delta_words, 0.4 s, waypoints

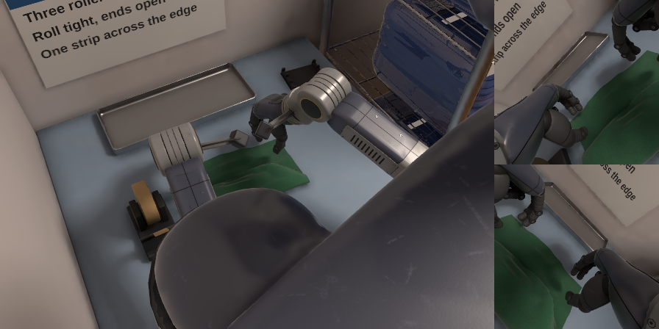R 20 753 662, -1 100 2, -61 -2 79, 30, tips 15 24 124, 23 69 126, 6 69 125, -9 40 66, -21 39 60. L -138 758 592, -1 100 2, 24 2 -97, 30, tips 15 -24 125, 24 -70 125, 6 -70 125, -10 -40 66, -22 -39 59. Base. Camera 1643, -3 78 62, 100 3 0

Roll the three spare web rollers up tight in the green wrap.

R down 24 close 1t500500500i500500500m500500500r500500500l500500500 L down 20 near 2 tipaway 0 open 1t500501500i500499500m500500500r500500501l501500500 B499500500
